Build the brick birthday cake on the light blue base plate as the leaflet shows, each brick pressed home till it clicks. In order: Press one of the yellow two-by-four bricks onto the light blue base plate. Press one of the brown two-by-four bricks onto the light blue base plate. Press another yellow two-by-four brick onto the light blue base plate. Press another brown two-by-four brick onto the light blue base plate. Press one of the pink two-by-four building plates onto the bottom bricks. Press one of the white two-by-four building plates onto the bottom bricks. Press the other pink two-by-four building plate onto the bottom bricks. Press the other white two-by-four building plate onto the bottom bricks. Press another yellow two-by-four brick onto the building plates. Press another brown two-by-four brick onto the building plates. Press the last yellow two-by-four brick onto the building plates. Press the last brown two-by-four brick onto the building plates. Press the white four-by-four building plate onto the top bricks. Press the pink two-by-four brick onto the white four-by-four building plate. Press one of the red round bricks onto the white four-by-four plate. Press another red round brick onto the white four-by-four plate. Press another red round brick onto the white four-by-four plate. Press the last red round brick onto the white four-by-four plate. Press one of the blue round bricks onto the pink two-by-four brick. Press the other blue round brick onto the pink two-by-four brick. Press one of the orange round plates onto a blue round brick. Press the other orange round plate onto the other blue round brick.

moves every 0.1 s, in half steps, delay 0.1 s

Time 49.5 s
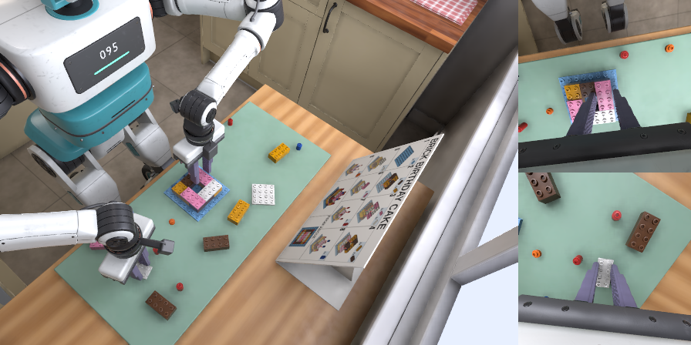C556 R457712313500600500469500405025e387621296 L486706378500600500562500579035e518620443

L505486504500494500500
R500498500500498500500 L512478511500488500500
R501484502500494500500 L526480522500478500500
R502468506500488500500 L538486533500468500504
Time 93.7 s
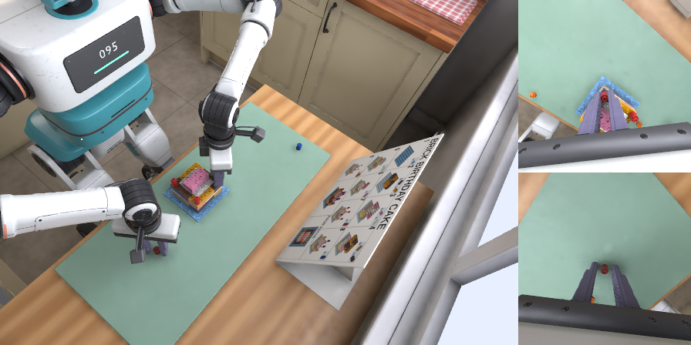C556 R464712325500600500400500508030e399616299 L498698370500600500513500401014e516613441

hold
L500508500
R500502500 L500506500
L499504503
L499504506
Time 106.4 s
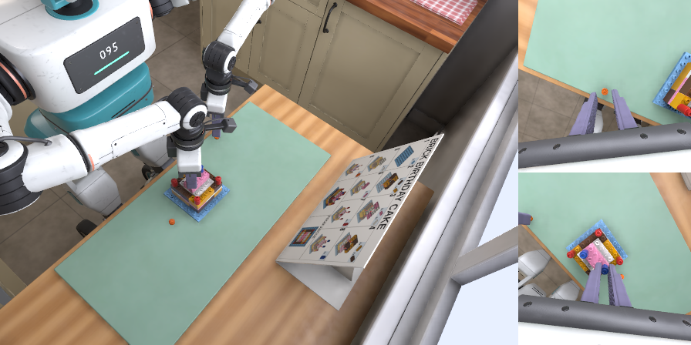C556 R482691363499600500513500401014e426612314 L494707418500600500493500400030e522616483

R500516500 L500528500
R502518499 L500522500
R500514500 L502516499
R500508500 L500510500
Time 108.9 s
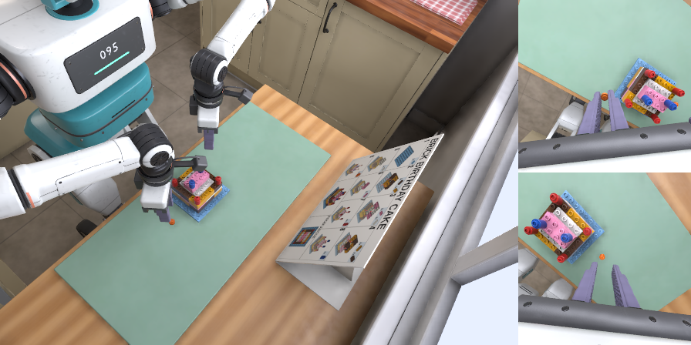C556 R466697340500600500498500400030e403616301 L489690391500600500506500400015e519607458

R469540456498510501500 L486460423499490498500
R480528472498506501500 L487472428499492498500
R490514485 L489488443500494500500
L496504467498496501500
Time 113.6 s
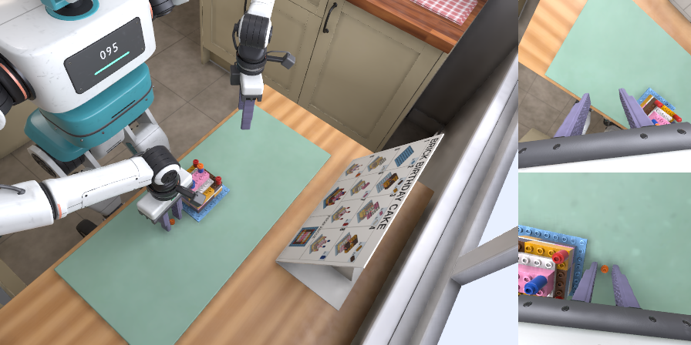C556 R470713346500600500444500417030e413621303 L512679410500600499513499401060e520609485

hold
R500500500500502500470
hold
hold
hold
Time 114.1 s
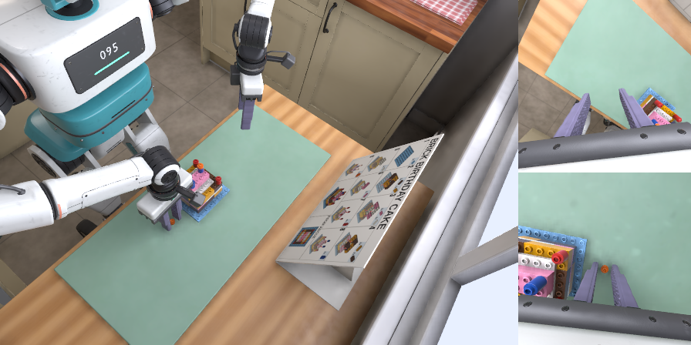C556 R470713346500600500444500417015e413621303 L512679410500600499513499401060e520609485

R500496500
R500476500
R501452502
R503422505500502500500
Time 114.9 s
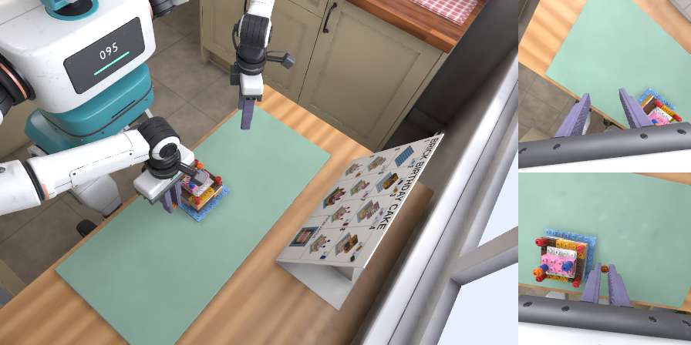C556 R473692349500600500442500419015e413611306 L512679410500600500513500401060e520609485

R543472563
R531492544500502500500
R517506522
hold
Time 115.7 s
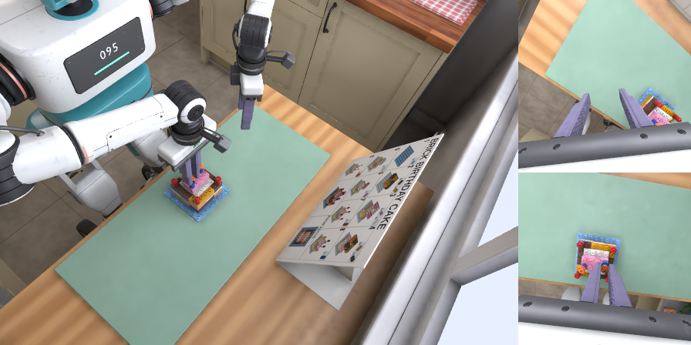C556 R482685363500600500440500420015e424607315 L512679410500600499513499401060e520609485

R502518499
R500520500
R500518500
R500516500
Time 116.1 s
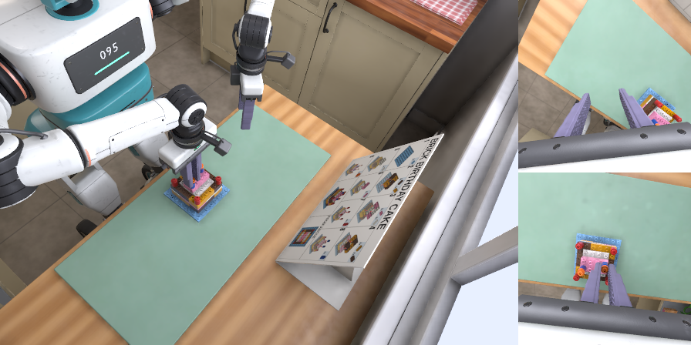C556 R482688363500600500440500420015e425609315 L512679410500600499513499401060e520609485

R500516500
R500508500
R500502500
R500500500
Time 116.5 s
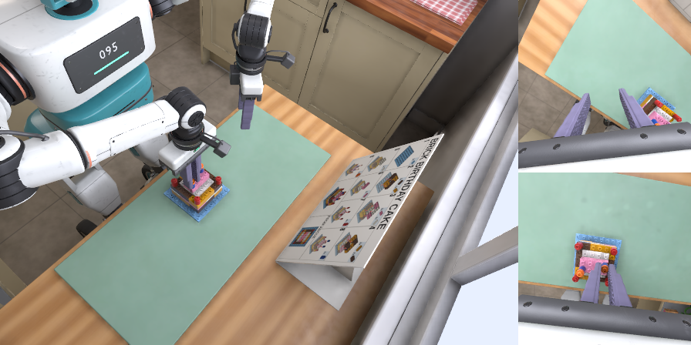C556 R482689363500600500440500420015e425609315 L512679410500600499513499401060e520609485

hold
hold
R500500500500500500510
R500500500500500500508
hold
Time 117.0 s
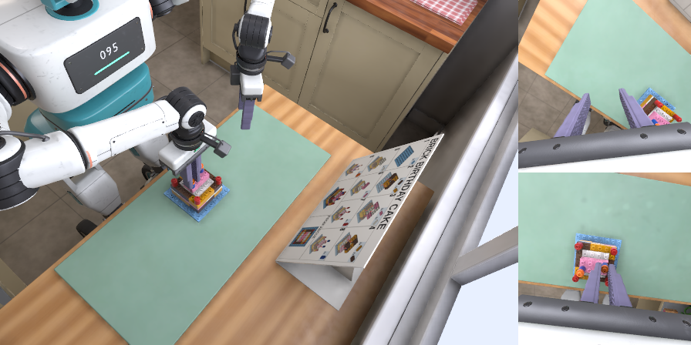C556 R482689363500600500440500420025e425609315 L512679410500600499513499401060e520609485

hold
R500492500
R498474497
R488462481
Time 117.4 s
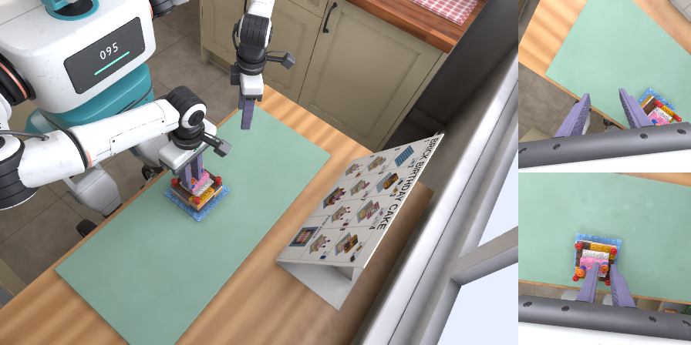C556 R482687362500600500440500420023e424608315 L512679410500600499513499401060e520609485

R472460461
R462464444500500500537
R458466439
R461470442
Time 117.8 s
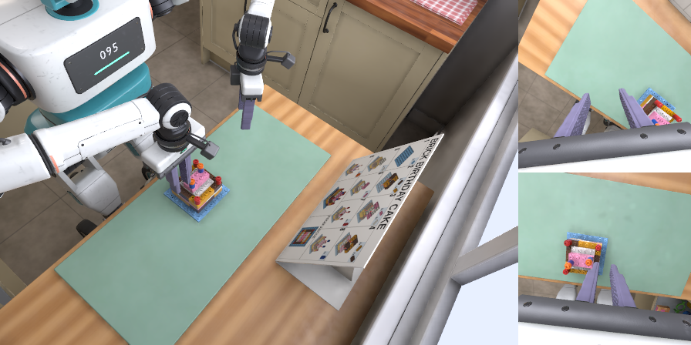C556 R475680353501600500440500420023e416606310 L512679410500600499513499401060e520609485

R464474447e447492480
R472482461
R482492476
R491498487
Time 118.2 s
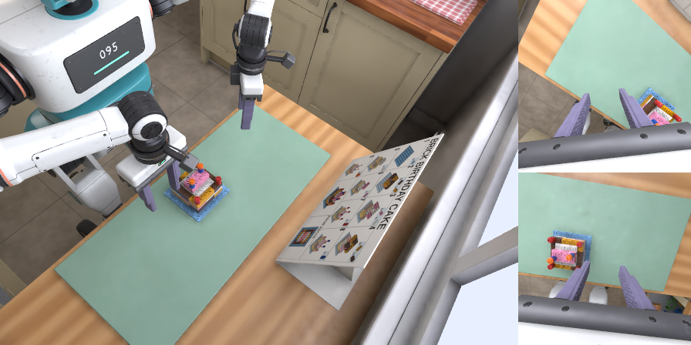C556 R468675343501600500440501420060e404605305 L512679410500600499513499401060e520609485

hold
hold
hold
hold
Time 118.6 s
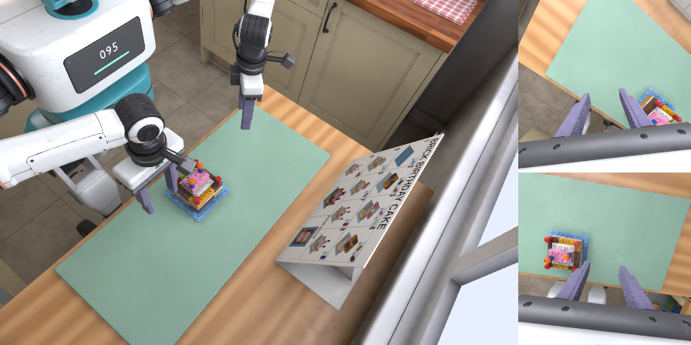C556 R468674342500600500440500420060e403605304 L512679410500600499513499401060e520609485

hold
hold
hold
hold
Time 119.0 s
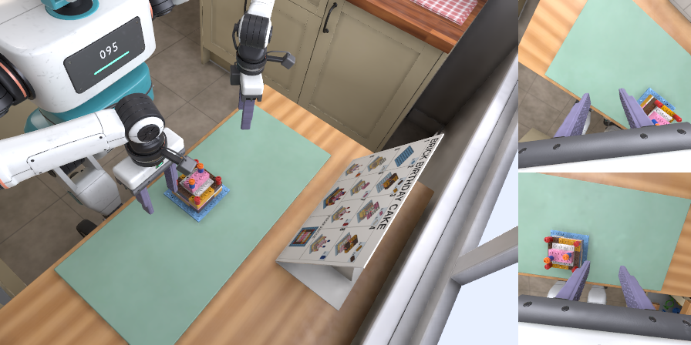C556 R468674342500600500440500420060e403605304 L512679410500600499513499401060e520609485

hold
hold
hold
hold
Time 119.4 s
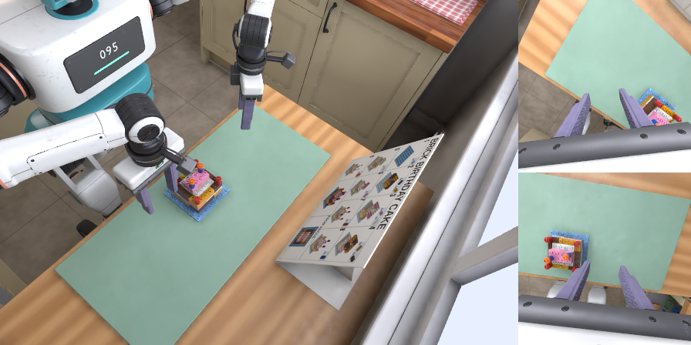C556 R468674342500600500440500420060e403605304 L512679410500600499513499401060e520609485

done
